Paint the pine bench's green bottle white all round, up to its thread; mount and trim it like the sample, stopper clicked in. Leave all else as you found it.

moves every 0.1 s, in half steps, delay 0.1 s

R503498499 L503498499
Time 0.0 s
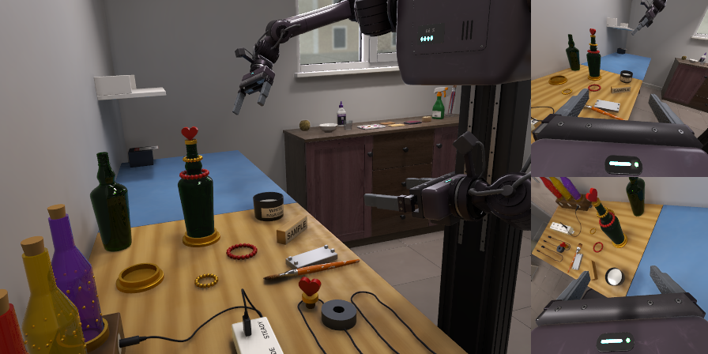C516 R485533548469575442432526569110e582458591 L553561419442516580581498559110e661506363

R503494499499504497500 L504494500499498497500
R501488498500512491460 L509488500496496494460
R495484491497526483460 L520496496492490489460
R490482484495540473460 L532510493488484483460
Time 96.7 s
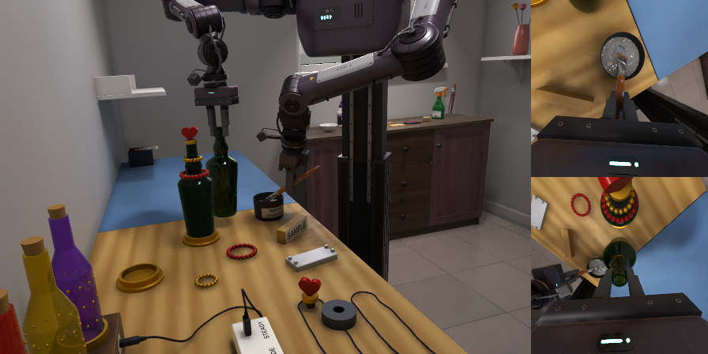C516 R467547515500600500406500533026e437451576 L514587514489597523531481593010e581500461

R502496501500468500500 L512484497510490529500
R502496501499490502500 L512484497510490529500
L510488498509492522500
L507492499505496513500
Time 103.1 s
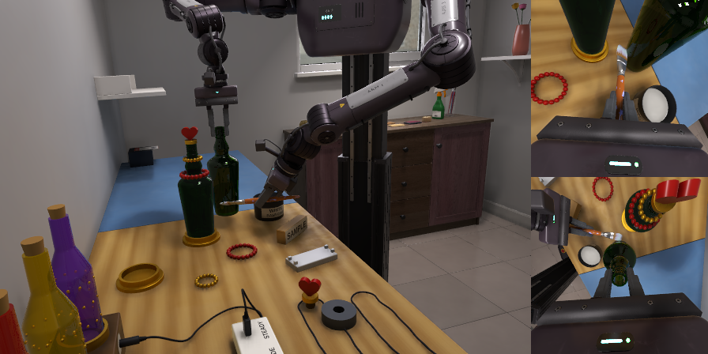C516 R467547515500600500400500494026e438451576 L491593498444578529520479596010e596505459

R504496502500496500500 L503534504
R504496502500480500500 L504520502
R502496501499464502500 L504502500
R504496502499474502500 L504482500
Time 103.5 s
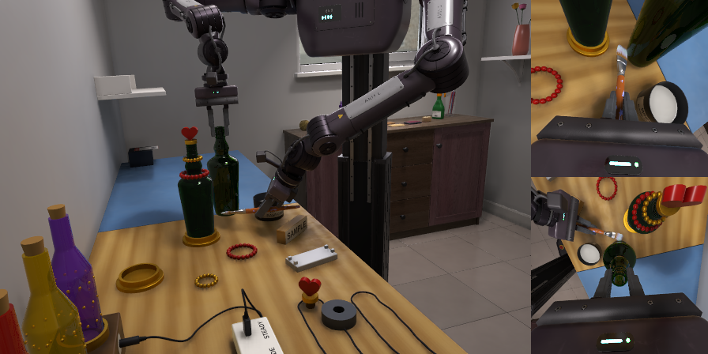C516 R467547515500600500401500484026e438451576 L491599498444578529520480596010e594507462

R504496500500490500500 L504466497
Re501490494 L504458497
L503458499
L501460498
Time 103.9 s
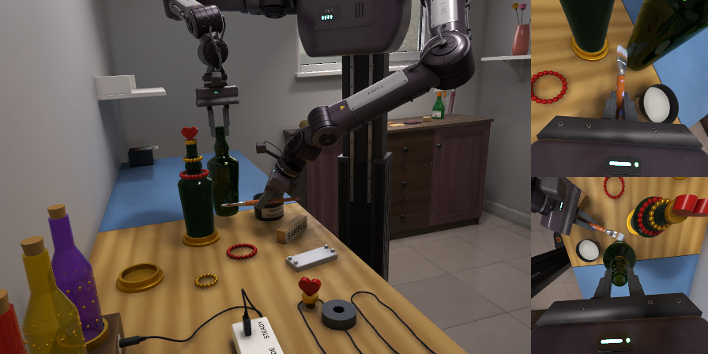C516 R467547515500600500403500475026e437450576 L491592498444578528520480596010e596505460

L501460498
L502460501
L502458501
L503458499e506492492
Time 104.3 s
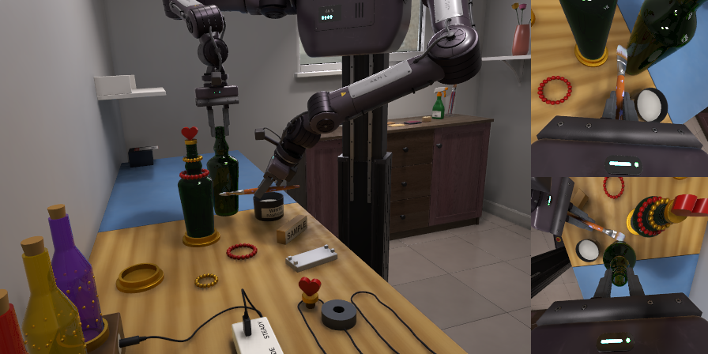C516 R467547515500600500403500475026e437450576 L491583497444578528520480596010e597502456

L503460499
L503460499
L503458499
L502458501
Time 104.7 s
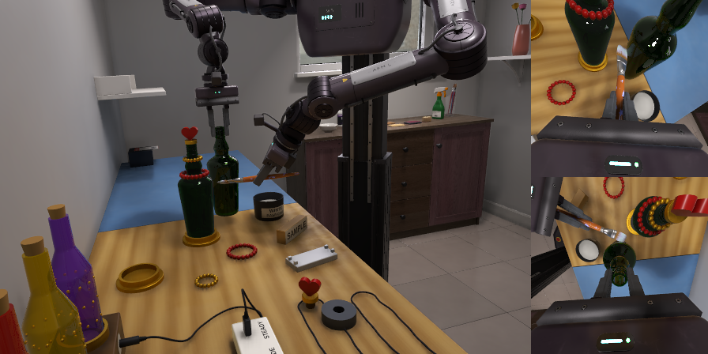C516 R467547515500600500403500475026e437450576 L491575497444578528520480596010e599500454

L502460501
L504462502
L504464500
L504476502
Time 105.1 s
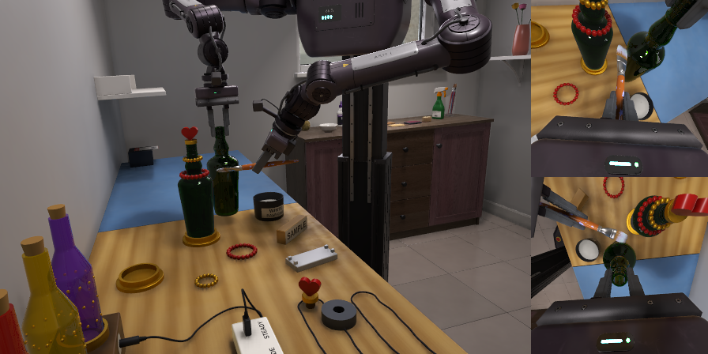C516 R467547515500600501403500475026e437450575 L491566496444578528519480596010e599497452

hold
hold
hold
hold
